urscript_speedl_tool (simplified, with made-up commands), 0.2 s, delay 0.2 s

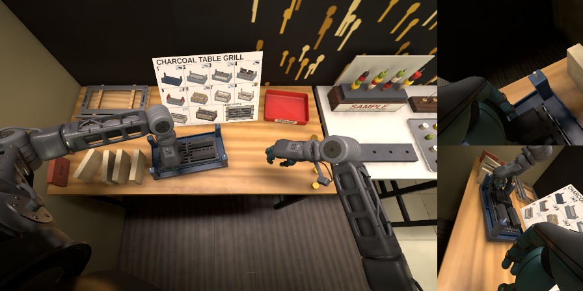R 203 662 232, 0 100 2, -90 -1 44, 20, tips 15 29 124, 24 65 125, 6 64 125, -10 40 66. L -184 741 274, -6 95 30, -19 -31 93, 29, tips 15 -23 125, 24 -66 126, 7 -68 125, -11 -43 56. Base. Head 35 66. Camera 825, 0 91 40, 100 0 0

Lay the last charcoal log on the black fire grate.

right: speedl(in_tool([0.000, 0.000, 0.000, 0.00, 0.00, 0.00]), a=5)
right: rq_move(202)
right: set_thumb([0.000, 0.000, 0.000])
right: set_index([0.000, 0.000, 0.000])
right: set_middle([0.000, 0.000, 0.000])
right: set_ring([0.000, 0.000, 0.000])
left: speedl(in_tool([-0.003, -0.018, 0.027, -0.14, 0.06, -0.12]), a=5)
left: rq_move(217)
left: set_thumb([0.000, 0.000, 0.000])
left: set_index([0.000, 0.000, 0.000])
left: set_middle([0.000, 0.000, 0.000])
left: set_ring([0.000, 0.000, 0.000])
set_base([0.000, 0.000, 0.00])
set_head([0.00, 0.00])
